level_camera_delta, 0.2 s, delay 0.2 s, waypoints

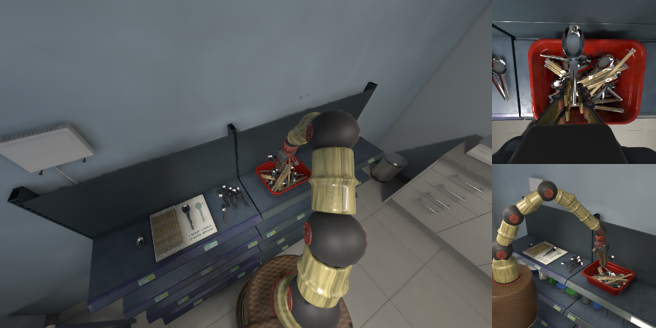R 215 792 671, -6 98 18, 86 -4 51, 13. Base. Camera 957, 0 75 66, 100 0 0

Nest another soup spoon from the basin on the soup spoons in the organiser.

R482503490500500500495 B500499500
